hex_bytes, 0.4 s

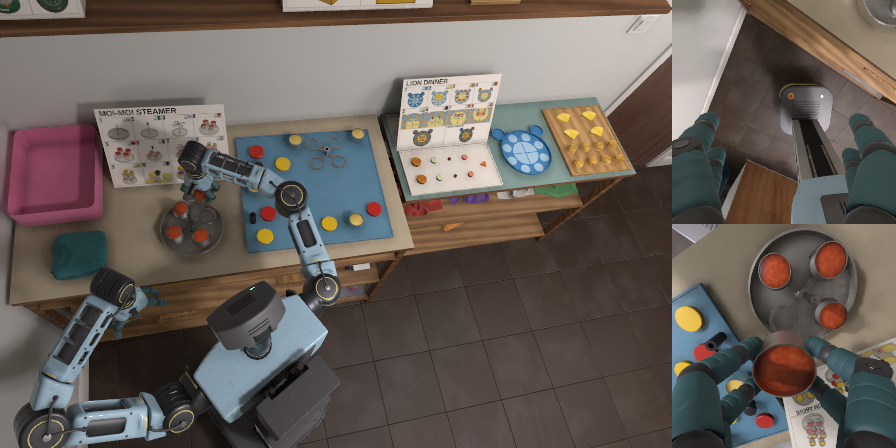R -249 1398 758, 0 100 0, -97 0 26, 36, tips 19 -26 130, 19 27 131, -19 24 130, -19 -24 130. L -344 1260 321, 0 100 0, 75 0 66, 112, tips 19 66 131, 19 -66 131, -19 -66 131, -19 66 131. Base. Camera 1607, 12 89 43, 99 -14 0

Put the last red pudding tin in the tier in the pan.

7F27F9B5E800800800CF180080080080D8087FF80D8057FD80D7F880B800800800800800800000800800800800800800800800800800800800800800800
